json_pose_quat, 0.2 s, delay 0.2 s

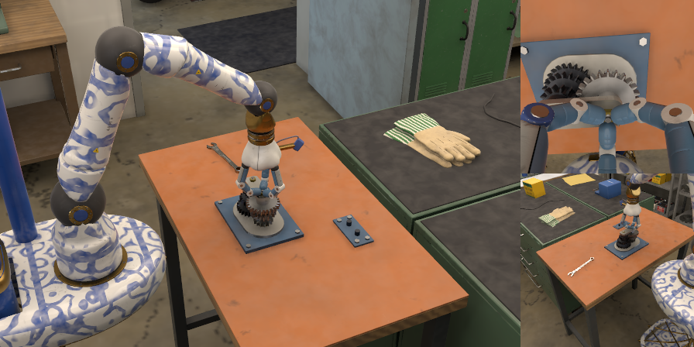R 471 -1 105, 0 0 -100, -55 -83 0, 7, tips 0 -11 133, 11 7 133, -10 6 132. Base. Camera -28 -1233 1078, 31 76 -57, 92 -39 -2
{"arm": {"position": [0.471, -0.001, 0.105], "rotation": [0.001, -0.958, 0.288, 0.000], "gripper": 0.007, "thumb": [0.000, -0.011, 0.133], "index": [0.011, 0.007, 0.133], "middle": [-0.010, 0.006, 0.132]}, "base": [0.000, 0.000, 0.000]}

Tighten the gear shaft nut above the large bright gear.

{"arm": {"position": [0.472, -0.001, 0.105], "rotation": [0.002, -0.874, 0.486, -0.003], "gripper": 0.012, "thumb": [0.000, 0.009, 0.115], "index": [-0.013, -0.010, 0.106], "middle": [0.015, -0.008, 0.106]}}
